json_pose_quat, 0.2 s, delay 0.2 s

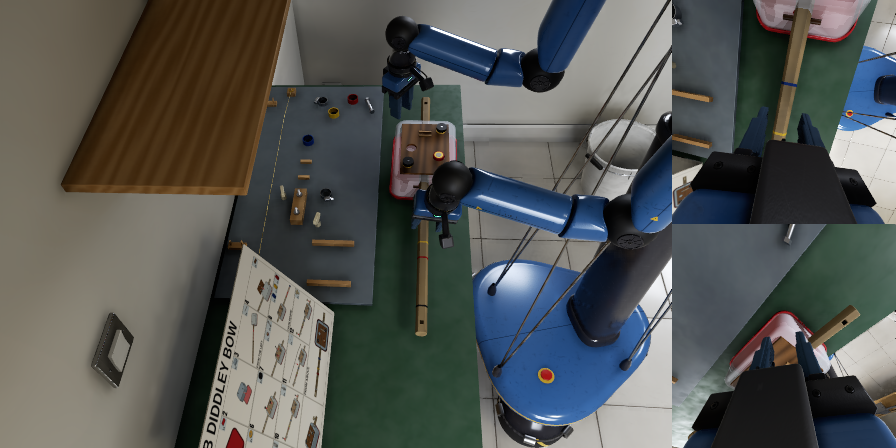R 417 -369 115, 0 1 -100, -78 -63 0, 33. L 441 -18 91, 9 -30 -95, -95 25 -17, 44. Base. Camera 687 723 1142, -4 -60 -80, -98 16 -8
{"right": {"position": [0.417, -0.369, 0.115], "rotation": [0.002, -0.902, 0.432, 0.003], "gripper": 0.033}, "left": {"position": [0.441, -0.018, 0.091], "rotation": [0.052, 0.594, -0.789, 0.148], "gripper": 0.044}, "base": [0.000, 0.000, 0.000]}

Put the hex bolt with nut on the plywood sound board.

{"right": {"position": [0.459, -0.472, 0.109], "rotation": [0.001, -0.785, 0.619, 0.000], "gripper": 0.029}, "left": {"position": [0.440, -0.018, 0.091]}}
